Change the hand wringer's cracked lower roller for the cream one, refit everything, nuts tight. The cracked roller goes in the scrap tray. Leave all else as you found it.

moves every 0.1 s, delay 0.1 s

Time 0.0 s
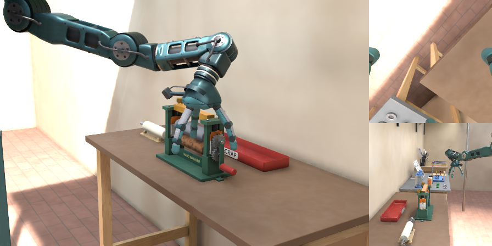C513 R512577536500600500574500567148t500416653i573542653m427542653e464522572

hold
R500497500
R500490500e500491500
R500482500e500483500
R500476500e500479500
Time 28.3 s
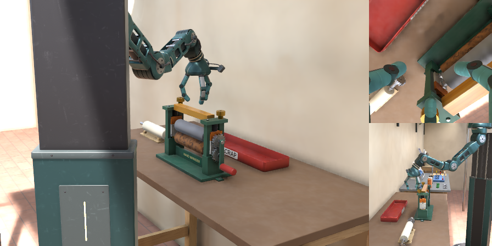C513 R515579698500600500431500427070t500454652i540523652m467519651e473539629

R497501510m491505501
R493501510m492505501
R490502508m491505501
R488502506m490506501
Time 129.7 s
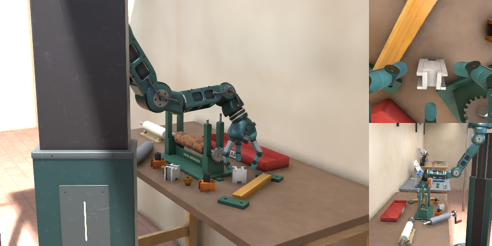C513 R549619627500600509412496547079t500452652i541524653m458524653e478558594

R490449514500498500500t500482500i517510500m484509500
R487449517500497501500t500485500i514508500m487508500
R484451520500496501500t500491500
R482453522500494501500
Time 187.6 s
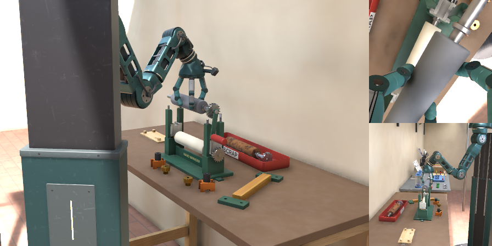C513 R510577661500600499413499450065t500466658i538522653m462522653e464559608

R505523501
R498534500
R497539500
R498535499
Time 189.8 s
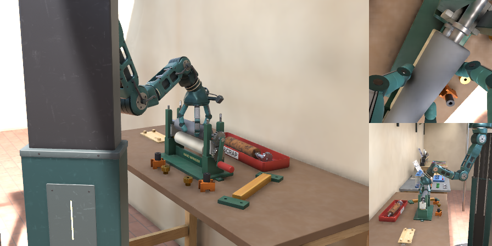C513 R513602662500600499415500448065t500466658i538522653m462522653e460563601

hold
hold
Rt500499498i520511500m480511500
Rt500471496i530517497m470517497
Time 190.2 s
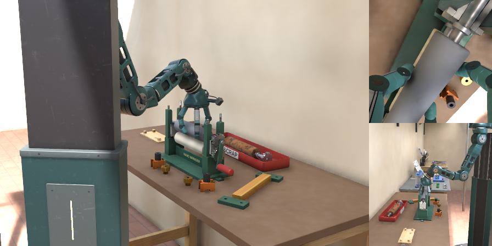C513 R513603662500600500415500448065t500466658i538522653m462522652e460563601

R500498499t500473496i530517497m470517497
R499502499t500470495i528516493m473516494
Rt500491496i505503499m496503499
Rt500505499i495497502m506497502
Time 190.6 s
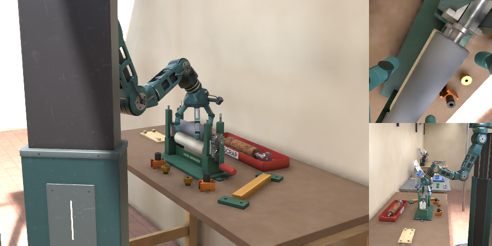C513 R513603662501600500415501448128t500439655i567539650m433539650e460563601

Rt500512500i489494503m511494503
R500500499t500511500i492495502
R500500499t500507499m504498501
Rt500504500i498499501
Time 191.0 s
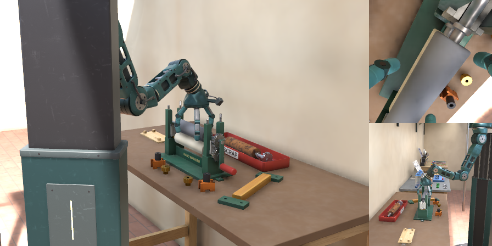C513 R513603662501600500415500448115t500446653i562536652m438536652e460563601

Rt500503500
Rt500501500
hold
hold
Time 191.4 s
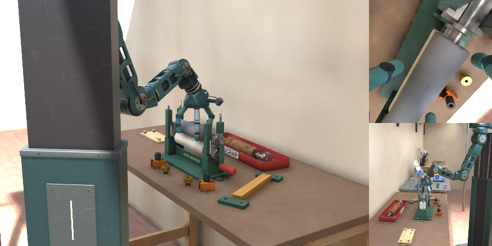C513 R513603662501600500415500448110t500450653i560535653m440535652e460563601

R500500501
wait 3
R500487500t500494500i496498500m505497500
R500474500t500500499i491495500m510494500
R497470500500503500500t500501500i490494500m510494500
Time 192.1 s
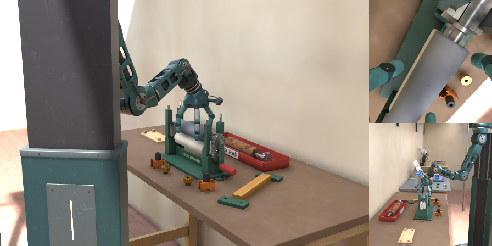C513 R513601662501600500415500448109t500449653i560535653m440534652e461562601

R492474499500507501500i490494500m510494500
R478481497501515501500t500502500i490494500m511494500
R463490495502522502500i490494500m510494500
R454504495502526502500t500502500i490494500m510494500
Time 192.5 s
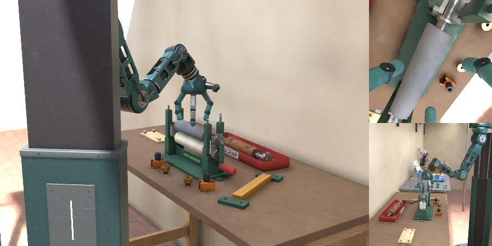C513 R508590662500600501409500458090t500450652i548528653m453527652e460562604

R453517496502527502500t500507500i490494500m510494500
R459530499502525502500t500511500i490494500m510494500
R467539501501521502500t500512500i489494500m510494500
R474545503501516502500t500511500i495497500m504497500
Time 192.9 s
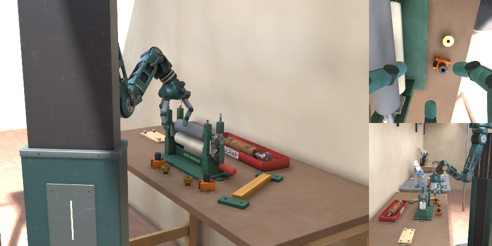C513 R489597660499600505400499496068t500456652i537521653m464521653e450565600

R480545504501512501500t500505500i495497500m504498500
R487537503500508501500i496498499m504498499
R492527501500504501500t500510497i484491495m515491495
R497514501t500504499i494497498m505497498
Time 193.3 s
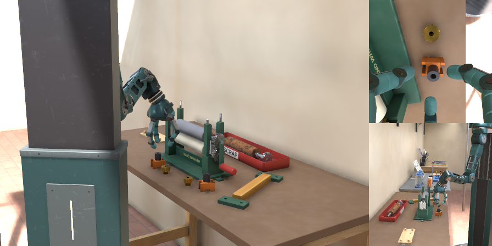C513 R480615661498600506401497515052t500466652i529517653m470517652e446566597

Rt500500501i502501501m498501501
Rt500495502
R500500500i506504502m494503502
Rt500507500i496498501m491505501
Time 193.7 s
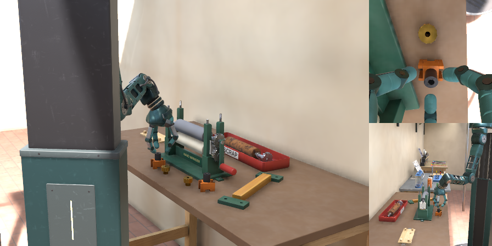C513 R479619662498600506401497516045t500468652i526515652m474515652e446566597

hold
hold
Rt500502500
hold
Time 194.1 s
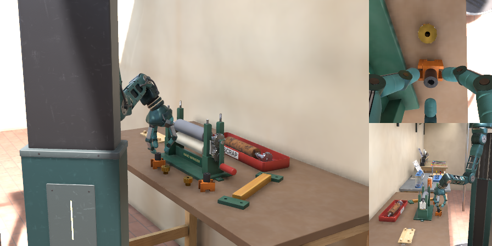C513 R479619662498600506401497516044t500474652i523513653m466520653e446566597

hold
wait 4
R500507500500501500500
R500515501
R499521501501501500500
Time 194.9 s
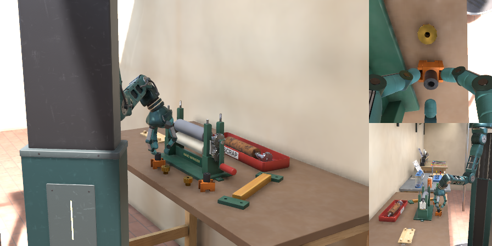C513 R479621662498600506401497517044t500475652i522513653m465520653e446566597

R499524501
R500521499
R500515500
R500508500
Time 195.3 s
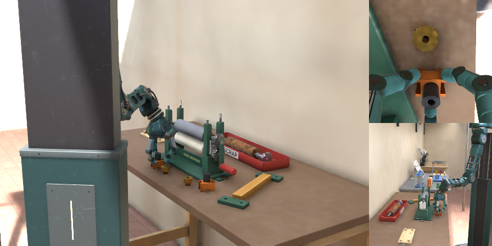C513 R479630662498600507402497517044t500475652i522513653m465520653e446566597

hold
hold
Rm509495500
Rm509495501
Rm509495501
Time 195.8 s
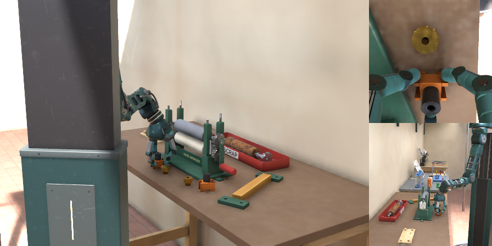C513 R479631662498600507402497517043t500475652i522513653m466520653e446566597

Ri500500499m509495500
Rm511494500
Rt500501500i499499498m511494499
Ri498499498
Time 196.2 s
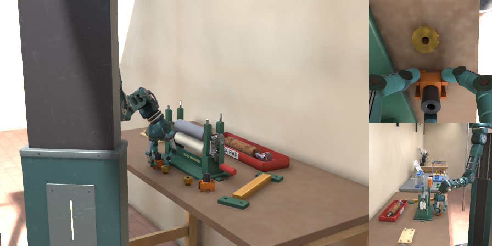C513 R479631662498600507402497517041t500474653i523513653m471517655e446566597

Rt500502500i497498499
Rt500503499i496498499
hold
hold
R500495500
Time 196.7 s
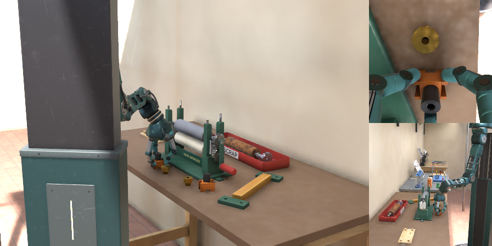C513 R479631662498600507402497517040t500475653i522513652m471517656e446566597

R500487501
R502473505500499500500
R505461510500497500500
R507456515500497500500
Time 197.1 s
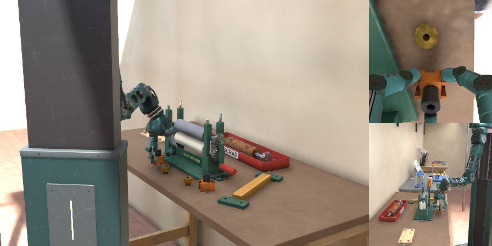C513 R479625663498600507401497517040t500475653i522513652m471517656e446566597

R508455519500497500500
R509454521500496500500
R509454520500496500500
R509454518500497500500
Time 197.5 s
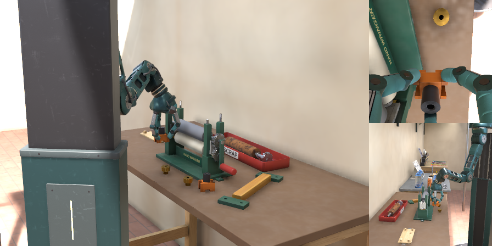C513 R483606670497600507401497511040t500475653i522513652m471517656e449563606

R509455518500497500500
R509454520500497500500
R509456521500497500500
R511460525500496500500
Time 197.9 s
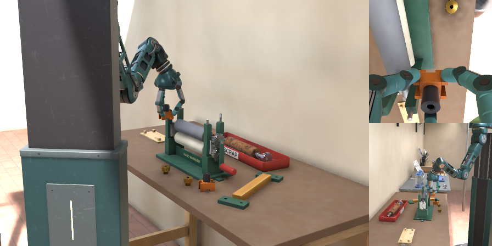C513 R486585678497600507400497507040t500475653i522513652m471517656e453555618

R512466530500496500500
R513479532500496500500
R512493530500496500500
R508507520501497500500
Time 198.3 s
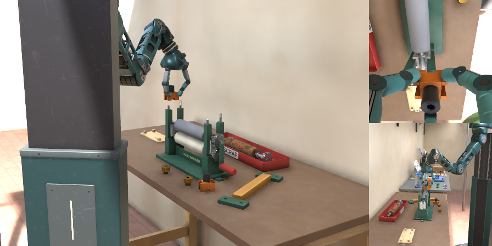C513 R492571691497600507400497501040t500475653i522513652m471517656e458544631

R504517510501498500500
R501522503
R500520500
R500513499
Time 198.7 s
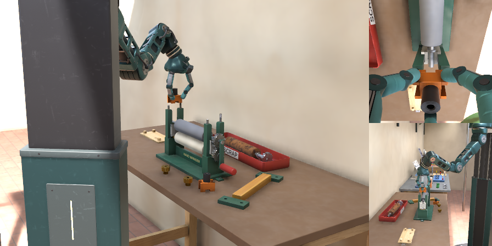C513 R494577697496600507400496497040t500475653i522513652m471517656e459541633

hold
R500500500
hold
hold
R499501499502500501500
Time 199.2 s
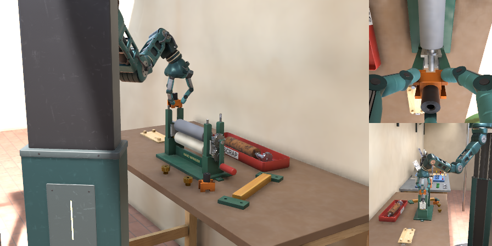C513 R494581696496600507400496497040t500475653i522513652m471517656e459542632

R500503499503500502500
R500506499503500502500
R500508499
R500506500
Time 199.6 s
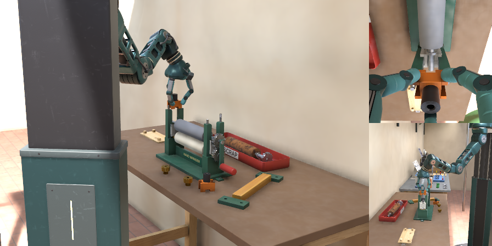C513 R494582696494599510400494497040t500475653i522513652m471517656e459544630

R500503500
hold
hold
R500507500
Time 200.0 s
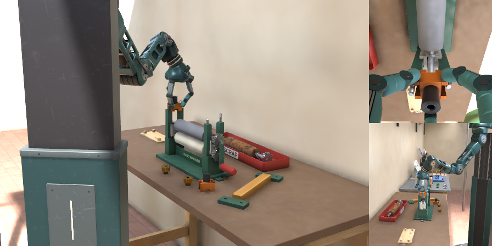C513 R494584696494599511400494497040t500475653i522513652m471517656e459545630

R500516500
R499523500
R499525500
R500520500
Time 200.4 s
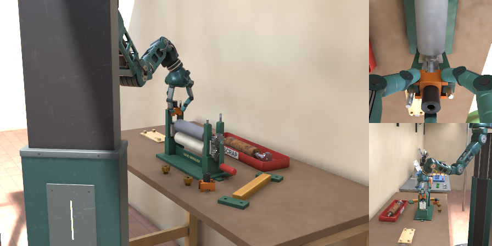C513 R494590696494599510400494497040t500475653i522513652m471517656e459546629

R500514500
R500507500
hold
hold
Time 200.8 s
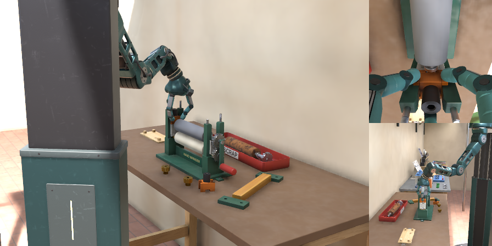C513 R494596696494599511400494497040t500475653i522513652m471517656e459547628

Rt500487500i508505500m494504500
Rt500486499i509505500m491505500
Rt500487498i509505499m488507500
Rt500496499i505503500m495503499
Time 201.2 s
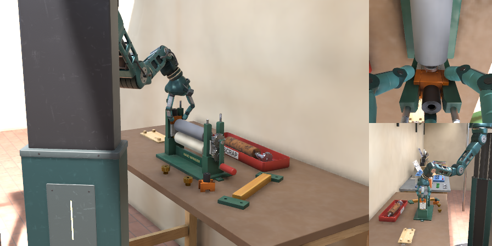C513 R494596696494599511400494497056t500463652i529516652m466520656e459547628

Rt500503501i500500501m500500498
Rt500505502i498499501
Rt500505501m503498498
Ri498499500m501499498
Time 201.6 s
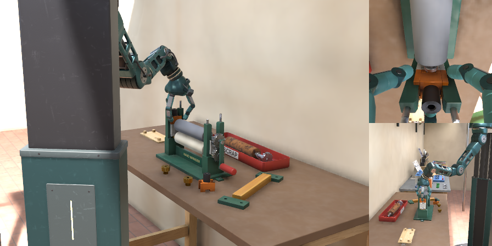C513 R494596696494599511400494497058t500465653i530517653m464521654e459547628

hold
hold
R500486500m505497500
R500471500m505497500
R500460500
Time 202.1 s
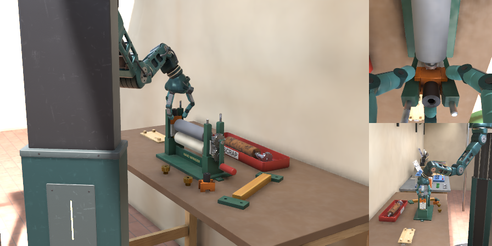C513 R494592696494599511400494497053t500467653i529517652m467519653e459547628

R500458499m503498500
R501468494499502500500
R501484486499503500500
R503498472499505500500
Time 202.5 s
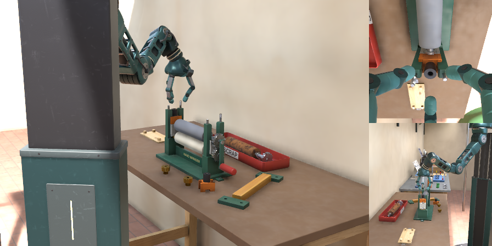C513 R494577694494599511400494499050t500467653i529517652m471517653e460544630

R505508457499506500500
R506513448499507500500
R505515446498507500500
R506517447498507500500
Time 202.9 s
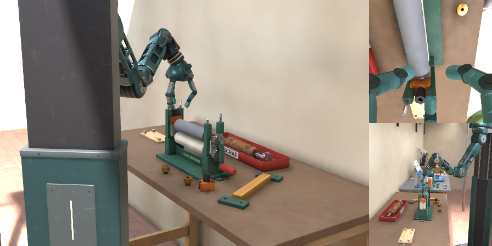C513 R496581676496599510400495508050t500467653i529517652m471517653e459553620

R506518447498507500500
R505518448498508500500
R505518448498509499500
R508519448498510499500
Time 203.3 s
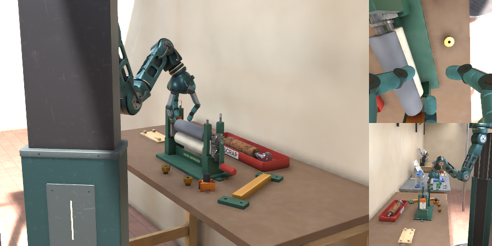C513 R498589652497600508402495520050t500467653i529517652m471517653e456563603

R512521450498510500500
R518524455499507500500
R524527459499504500500
R526529460
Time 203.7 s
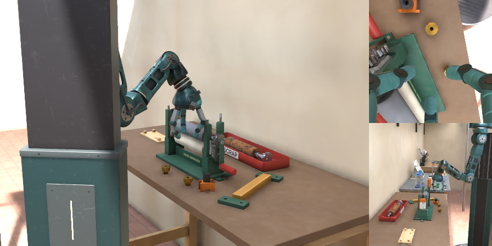C513 R505598631498600507405496532050t500467653i529517652m471517653e452568588

R526529460
R525530461
R524530463
R519527470
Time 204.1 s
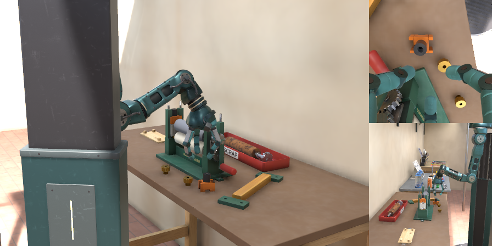C513 R516611614497600507406495533050t500467653i529517652m471517653e449570579

R513521480
R507512490
hold
R500500500500500499500
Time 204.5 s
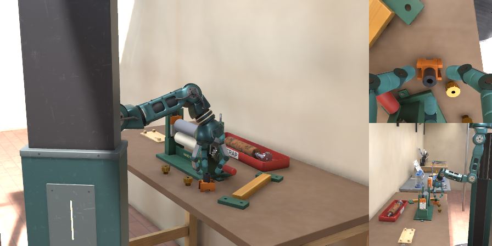C513 R521619606498600507406496533050t500467653i529517652m471517653e448570576

hold
Rt500508500i493496500m494504500
hold
hold
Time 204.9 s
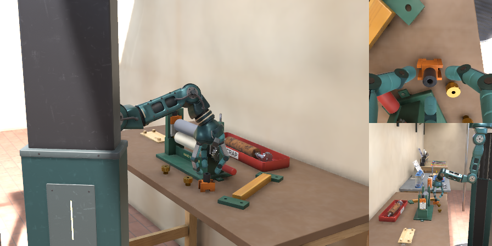C513 R521619606498600507406496533047t500470653i526515653m469518653e448570576

hold
hold
hold
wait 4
R500507500
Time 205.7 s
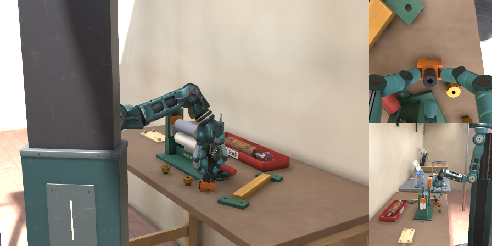C513 R521619606498600507406496533044t500475653i522513652m465520653e448570576

R501515500
R501522500
R501524500
R500520500
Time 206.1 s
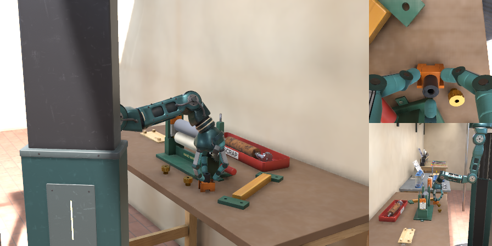C513 R521626606498600507406496533044t500475653i522513652m465520653e448570576

R499515500
R499508500
hold
hold
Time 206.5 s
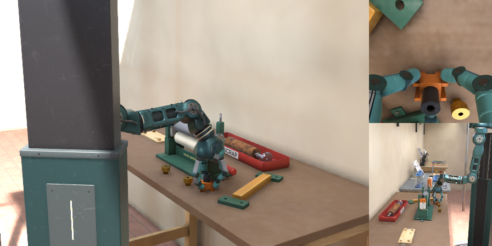C513 R521631606498600507406496533044t500475653i522513652m465520653e448570576

Rm508495500
Rm510494501
Rm510494501
Rm510494500
Rm512493499
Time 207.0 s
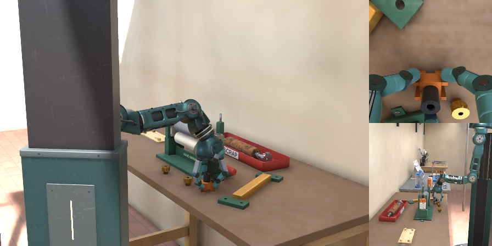C513 R521631607499600507406496533040t500474653i522513653m470517655e447570576

Rm512493498
Rt500501499
Rt500502499i499499499
Ri498499499
hold
